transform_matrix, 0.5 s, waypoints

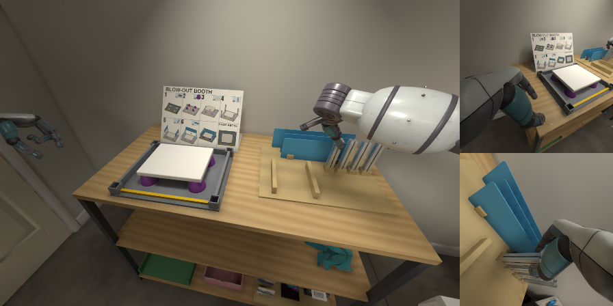R 763 -521 155, -18 -55 -82, 95 -31 0, 19, tips 21 31 153, 23 86 154, 9 55 92. L 824 522 189, -28 -50 -82, -87 49 0, 25, tips 22 -26 154, 22 -90 155, 9 -54 93. Base. Head -9 36. Camera 232 -14 535, 80 -12 -59, -15 -99 0
right matrix: 0.251 0.951 -0.181 0.763 0.777 -0.310 -0.549 -0.521 -0.578 -0.003 -0.816 0.155; gripper: 0.019; thumb: 0.021 0.031 0.153; index: 0.023 0.086 0.154; middle: 0.009 0.055 0.092
left matrix: -0.401 -0.873 -0.276 0.824 -0.720 0.487 -0.495 0.522 0.567 0.001 -0.824 0.189; gripper: 0.025; thumb: 0.022 -0.026 0.154; index: 0.022 -0.090 0.155; middle: 0.009 -0.054 0.093
base: 0.000 0.000 0.000
head: -0.150 0.629

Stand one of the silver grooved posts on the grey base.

right matrix: 0.249 0.951 -0.184 0.761 0.780 -0.309 -0.544 -0.526 -0.574 -0.008 -0.819 0.148; gripper: 0.000; thumb: 0.022 0.043 0.152; index: 0.024 0.075 0.154; middle: 0.009 0.054 0.091
left matrix: -0.401 -0.873 -0.277 0.824 -0.720 0.487 -0.495 0.522 0.567 0.001 -0.824 0.189; gripper: 0.026; thumb: 0.021 -0.026 0.154
base: 0.001 0.000 0.000
head: -0.153 0.629
